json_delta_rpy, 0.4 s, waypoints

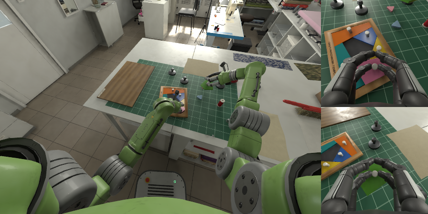R 713 -293 122, 47 57 -67, 77 -64 0, 0, tips 18 -7 146, 18 6 146, -18 14 146, -18 -13 147. L 542 -82 60, 61 -35 -71, -49 -87 0, 0, tips 18 7 146, 18 -6 146, -18 -13 146, -18 15 146. Base. Camera 106 2 652, 57 3 -82, 5 -100 0

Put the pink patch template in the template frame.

{"right": {"position": {"x": -0.1, "y": 0.0, "z": 0.2}, "thumb": {"thumb_x": 0.0, "thumb_y": 1.8, "thumb_z": -0.8}, "index": {"index_x": 0.0, "index_y": -3.1, "index_z": -1.4}, "middle": {"middle_x": 0.0, "middle_y": -5.4, "middle_z": -1.9}, "ring": {"ring_x": 0.0, "ring_y": 6.0, "ring_z": -2.1}}, "left": {"position": {"x": -0.3, "y": -0.7, "z": -8.3}, "rotation": {"roll": 0.1, "pitch": -0.4, "yaw": 0.0}, "thumb": {"thumb_x": 0.0, "thumb_y": -1.6, "thumb_z": -0.9}, "index": {"index_x": 0.0, "index_y": 3.3, "index_z": -1.8}, "middle": {"middle_x": 0.0, "middle_y": 5.0, "middle_z": -1.8}, "ring": {"ring_x": 0.0, "ring_y": -5.2, "ring_z": -1.7}}, "base": {"forward": 0.0, "left": -0.1, "turn_left": 0.0}}
